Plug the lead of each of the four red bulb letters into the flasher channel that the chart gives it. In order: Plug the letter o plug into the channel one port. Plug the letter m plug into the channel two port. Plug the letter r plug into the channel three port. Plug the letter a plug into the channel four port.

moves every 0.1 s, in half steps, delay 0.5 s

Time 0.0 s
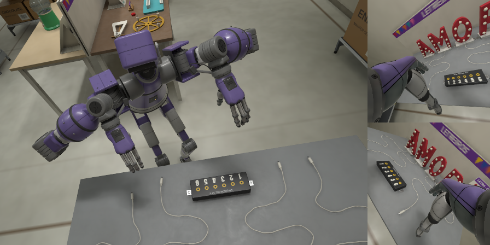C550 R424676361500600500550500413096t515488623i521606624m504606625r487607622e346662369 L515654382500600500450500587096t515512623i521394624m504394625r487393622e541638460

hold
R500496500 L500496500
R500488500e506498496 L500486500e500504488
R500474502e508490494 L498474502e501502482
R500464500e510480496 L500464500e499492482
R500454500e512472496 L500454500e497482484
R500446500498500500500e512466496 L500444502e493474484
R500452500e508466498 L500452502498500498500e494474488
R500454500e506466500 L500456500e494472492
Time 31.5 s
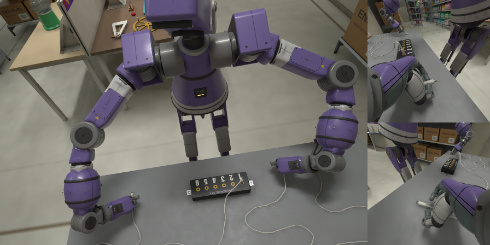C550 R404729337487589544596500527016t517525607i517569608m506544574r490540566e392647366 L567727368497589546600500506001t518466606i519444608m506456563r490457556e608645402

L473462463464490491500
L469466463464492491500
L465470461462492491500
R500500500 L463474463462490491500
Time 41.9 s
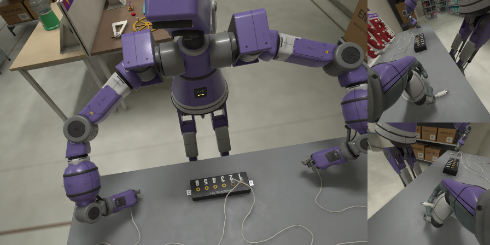C550 R406729344489589544597500523002t518534606i519556608m507545564r490542557e386644371 L598723365493595531597499525016t517475607i517431608m506457574r490460566e614637413

hold
R506476498490500496500
R512452496478500493500
R526440493468500491500t501504498
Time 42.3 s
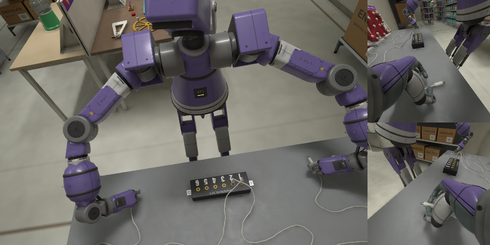C550 R406729344489589544597500523002t518534606i519556608m507545564r490542557e386644371 L602728365489589545598501522016t517475607i517431608m506457574r490460566e606647399

R544444493466500489500
R558452492464500487500m500500499
R566460494464498487500i501495497r500501499
R570468496464498487500t500506498i501494497
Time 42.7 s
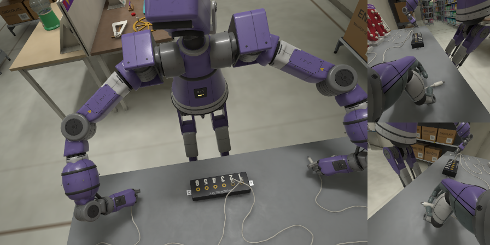C550 R407726344491591540597500523002t518534606i519556608m507545564r490542557e384643372 L602729365490589545598500522016t517475607i517431608m506457574r490460566e606647399

R572476496464500489500t500507497i501493496
R574482498464500489500
R576484498464498487500t501509496i501492495e491490516
R574490500464498487500
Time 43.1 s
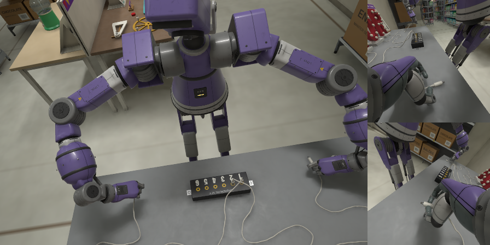C550 R417715341498599516597498524002t519534606i519556608m507545563r490542557e375634383 L603729365490589545598500522016t517475607i517431608m506457574r490460566e606647399

R576492500464500487500t501510495i502491495
R576494504464500489500
R576496504464498489500
R578498504464498489500
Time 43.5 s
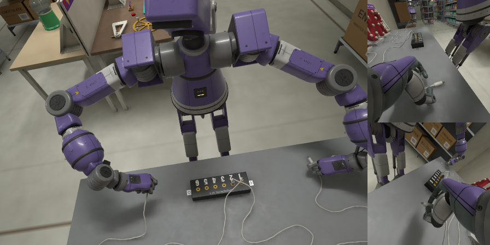C550 R433710340506599490597497526001t518534606i519556608m507545563r490543556e371631389 L602729365490589545598500522016t517475607i517431608m506457574r490460566e606647399

R576502504464500489500
R570502506466498489500
R568502508470498489500
R566504508470498489500e516568509
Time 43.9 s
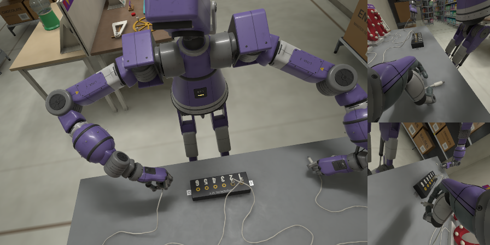C550 R449708339514593465596496527001t518535606i519556608m507545563r490543556e371631391 L602728365490589545598500522016t517475607i517431608m506457574r490460566e607647399

R570506508468498489500t501508496
R572508508466498489500t501509496
R572510506464500489500
R576516508462502489500
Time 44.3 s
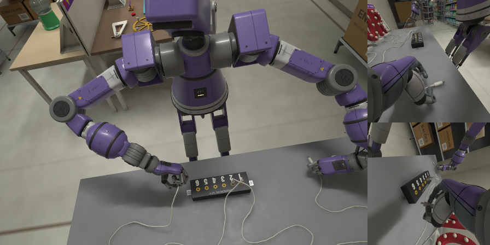C550 R464708339521580444595495530001t518535606i519556608m507545563r490543556e372635388 L603729365490589545598500522016t517475607i517431608m506457574r490460566e607647399

R572518510466502491500
R568524512474502493500
R552528512486500498500
R536526511494500500500
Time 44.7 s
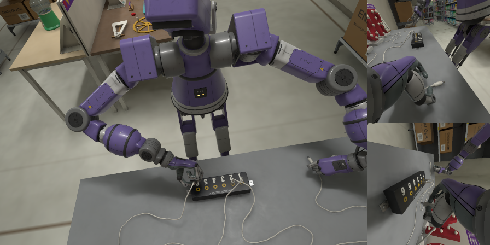C550 R480708341529563428594494533001t518535606i519556608m507545563r490543556e377652391 L602729365490589545598500522016t517475607i517431608m506457574r490460566e606647399

R516514505t502508496
Rt501505498i500494497
Rt501504499i500495498
hold
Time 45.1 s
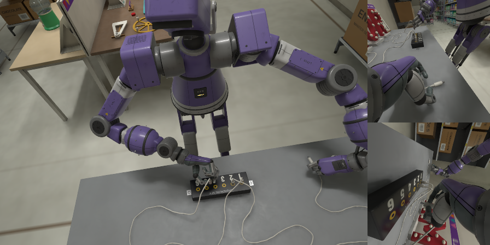C550 R495712343532545417594494533001t518535606i519556608m507545563r490543556e388673400 L602729365490589545598500522016t517475607i517431608m506457574r490460566e607647399

Rr500500501
Rt501505498m500500501
R500502500
R502514500496500506500
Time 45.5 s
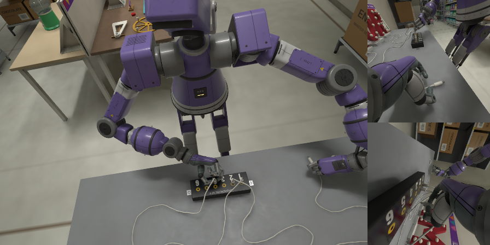C550 R498714344532544416594495533001t519534607i519556608m507545563r490543556e393678402 L602728365490589545598500522016t517475607i517431608m506457574r490460566e607647399

R502528502492500510500
R502530502494500508500
R500524500
R500516500
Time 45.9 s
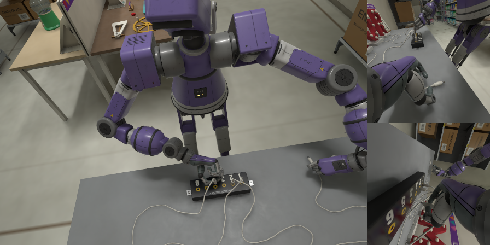C550 R498714344532544416594495533002t519534607i519556608m507545563r490543556e393678402 L603729365490589545598500522016t517475607i517431608m506457574r490460566e606647399

R500514500
R500510500
R500508500
Rt501506497i501495497
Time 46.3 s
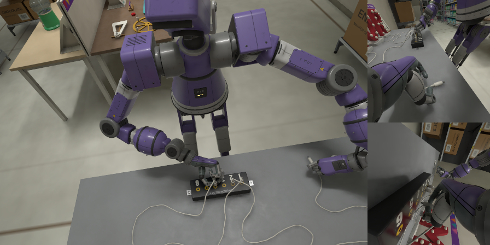C550 R498719344530542414594501533002t519534607i519556608m507545564r490543557e394680404 L602729365490589545598500522016t517475607i517431608m506457574r490460566e606647399

Rt501507497i501494497m500500499r500500499
Rt501508497i501493496
Rt502508496i502492495
R498504498t502511495i502489494
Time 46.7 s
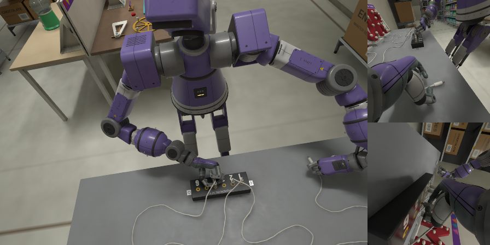C550 R498722344530542414594501533002t519534607i519556608m507545564r490543557e395681405 L602728365490589545598500522016t517475607i517431608m506457574r490460566e606647399

R496510500t503517491i504484490m500500501r500500501
R494518500t503519489i504483488
R494522502t503519489i504482488m499500500
R494522502m500500499r500500499
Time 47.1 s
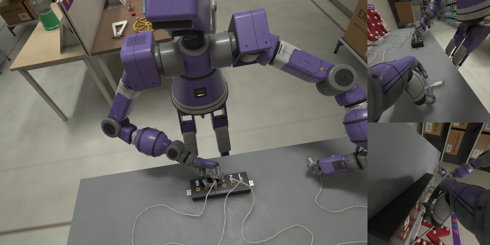C550 R498722344530542414594501533001t518534606i519556608m507545563r490543556e396681405 L602729365490589545598500522016t517475607i517431608m506457574r490460566e606647399

R492524500
R492524500
hold
hold
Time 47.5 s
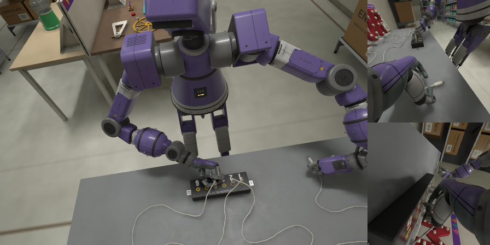C550 R498723344530542414594501534000t517535606i519556608m507545564r490543557e396681405 L603729365490589545598500522016t517475607i517431608m506457574r490460566e606647399

R496512502
R496506502
R498500500
R500496500
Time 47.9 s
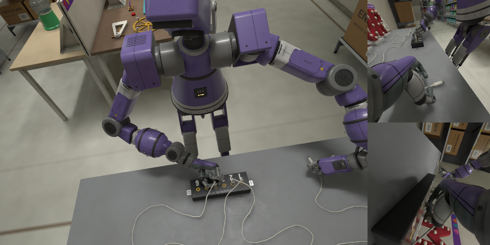C550 R498724344530542414594500534000t516536606i518556608m507545563r490543555e396682406 L603729365490589545598500522016t517475607i517431608m506457574r490460566e606647399

hold
Rt504517490i504483488
Rt503515492i503485490
Rt502511495i502489493m500501499
Rt501506497i501493496 L500502502
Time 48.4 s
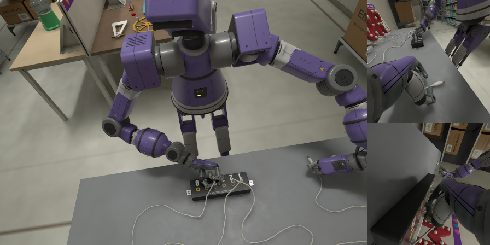C550 R498724344530542415594501533000t518535606i519556608m507545563r490543555e396682405 L603729365490589545598500522016t517475607i517431608m506457574r490460566e607647399

Rt500502499i499497498m500499500 L495508516
R498506502t499500500i497499499m500499501 L489516528500498500500
Rt500499500i500501500 L489526532
Rt500498500i499502500 L491530526
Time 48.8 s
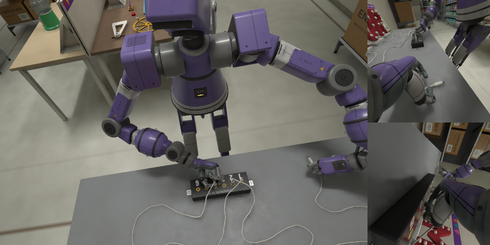C550 R498723344530542414594501533000t519535606i519556608m507545562r490543555e396682405 L603728365490589545598500522016t517475607i517431608m506457574r490460566e607647399

Rt500498500 L493528518
R500502502t500494501i499507499m500500502r500499502 L496524510t500497500i500503500
R496500512t499493501i499508499m500499506r500499505 L498516504t501495500i501505500
R491498526t499496500r500499505 L500508500i501505500
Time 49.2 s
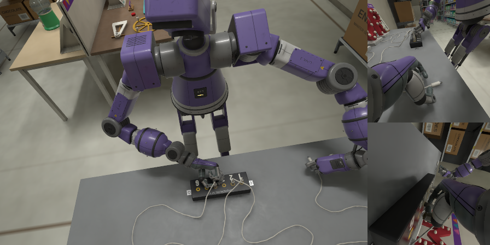C550 R498724344530542414594501533002t518534607i519557609m507544562r490543555e396682406 L601731369490589545597500522016t517475607i517431608m506457574r490460566e608647403

R487496538t499500499m500500506r500499505 Lt500497500i501505500
R485494546m500500506r500499505 Li500505500
R477492545r500499505 Lt499499500i500505500
R465490539r500499504 Lt499498500i500504500
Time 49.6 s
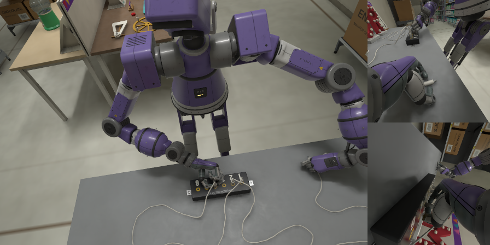C550 R498724344530543414594501533006t518531607i518560608m507545563r490543556e396682406 L600736372490589545597500523016t517475607i517431608m506457574r490460566e607649404

R443484530504500502500m500500502 Lt499497500i501504500
R423478524510500504500 Lt499496501i500504501
R410476513512500504500 Lt499496501i500504501
R410478505512500502500 Lt499499500i500499500
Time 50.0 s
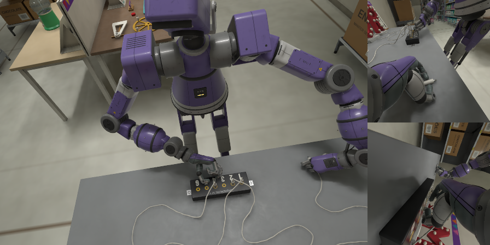C550 R495723351530543415594501533013t517528607i517566608m507544571r490541562e393681413 L600736372490589544597500523008t519470606i518438607m506457574r490460566e607649403

R408480501512500504500 Lt499498498i500502498m500500499r500500499
R408482497512500504500 Lt500494496i501506496m500500497r500500497
R404482495514502504500 Lt500492496i501508496
R410484493512502504500 Lt500493497m500500497r500500497
